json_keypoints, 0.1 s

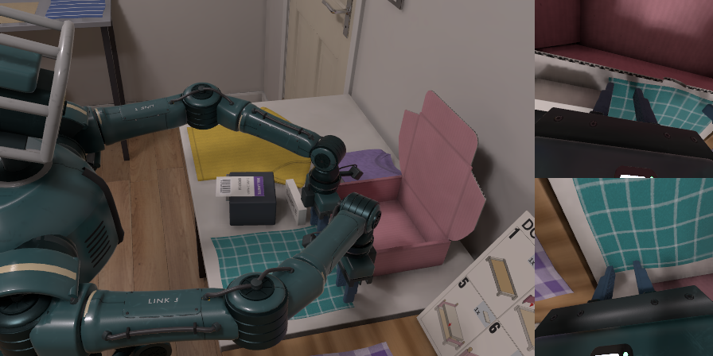R 588 -98 23, 0 -1 -100, 0 100 -1, 33. L 591 91 24, -1 -1 -100, 0 -100 1, 35. Base. Camera 249 -710 830, 20 76 -61, 97 -23 3
{"right": {"points": [588.2, -96.7, 143.2, 587.8, -124.6, 23.5, 587.8, -71.4, 22.9]}, "left": {"points": [592.4, 91.7, 144.2, 590.7, 63.0, 24.4, 590.6, 118.2, 23.9]}, "base": [0.0, 0.0, 0.000]}

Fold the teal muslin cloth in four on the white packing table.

{"right": {"points": [587.4, -95.6, 136.2, 586.8, -123.5, 16.5, 586.9, -70.4, 15.9]}, "left": {"points": [591.3, 89.7, 137.2, 589.6, 61.1, 17.4, 589.5, 116.3, 16.9]}}
